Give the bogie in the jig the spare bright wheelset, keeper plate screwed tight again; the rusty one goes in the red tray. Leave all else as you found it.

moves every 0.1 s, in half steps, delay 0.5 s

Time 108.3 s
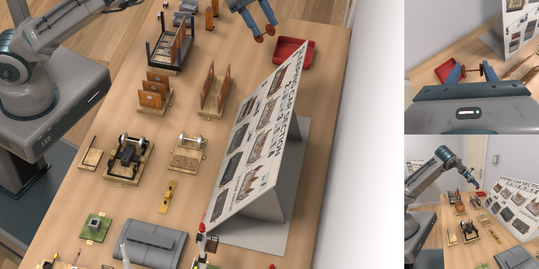C551 R547767556551563442425500434052e456711531

R508514497
hold
hold
hold
hold
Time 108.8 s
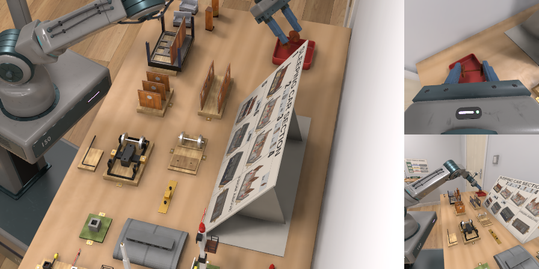C551 R562781561557564448433500426052e463724536

R497510500
R496522501
R496530501
R496530501e506514494
R497522500
R499514499
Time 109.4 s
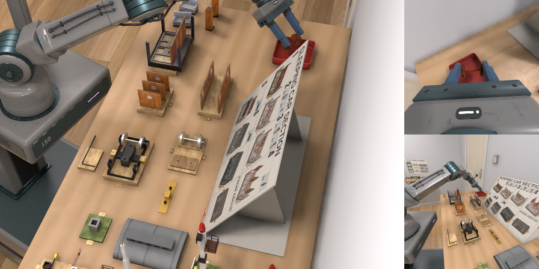C551 R563783561558564449433501426052e463724536

hold
hold
hold
R500500500500500500513
hold
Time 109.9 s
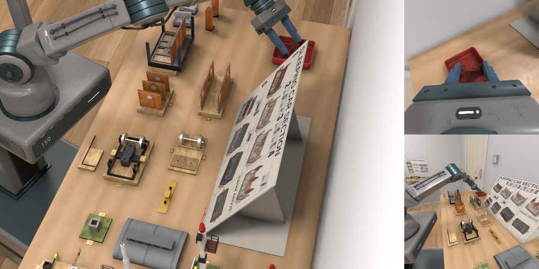C551 R562789561558564449433501426052e464727536

hold
hold
hold
hold
R500490500
R497476500
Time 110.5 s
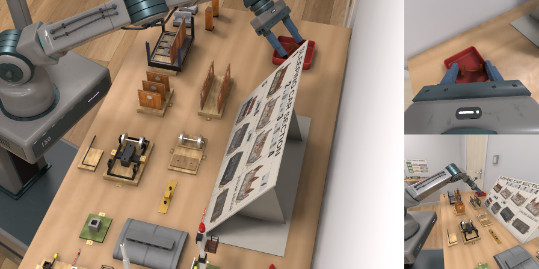C551 R562790561558564449433501426065e464727536

R490452499
R477434495500502500500
R454424487500508500500e471446481
R432428476500516500500e466440472
R413442464501524501500
R406456451501530501500
R410474430501534501500
